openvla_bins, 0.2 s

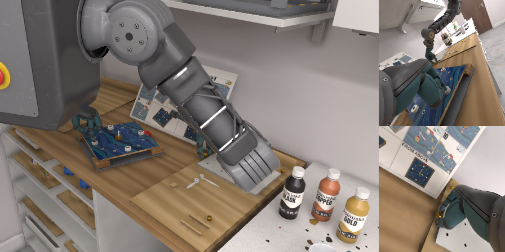R 57 95 1146, -6 89 45, 66 -30 69, 14, tips 15 26 125, 15 67 125, 6 44 74, -10 40 66. L -335 39 1139, 28 89 38, -94 17 30, 0, tips 21 -44 80, 18 -45 123, 7 -44 74, -10 -40 66. Base. Camera 1522, 6 -89 -45

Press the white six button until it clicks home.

128 129 129 128 128 128 24 128 133 128 128 124 128 128 128 128 128 128 128 128 128 128 128 128 128 0 128 128 128 128 128 128 128 128 128 128 128 128 128 128 128
